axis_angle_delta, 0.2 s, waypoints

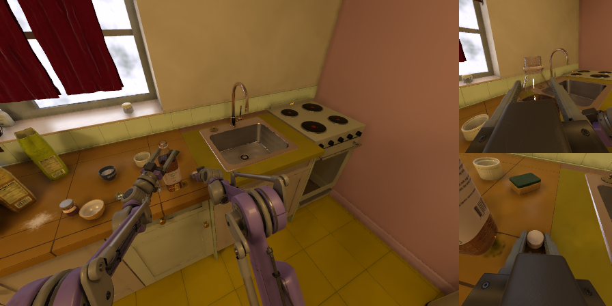R 740 -196 16, 81 12 -57, 15 -99 0, 35. L 726 -81 218, 74 -65 17, -65 -76 -1, 62. Camera 34 -40 698, 70 -36 -61, -46 -89 0

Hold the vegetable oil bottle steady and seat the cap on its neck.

right position: 0.0 0.0 2.2; rotation: 0.00 0.00 1.00 1.5; gripper: 2.5
left position: 0.0 0.0 0.0; rotation: -0.75 0.62 -0.26 0.1; gripper: 5.6
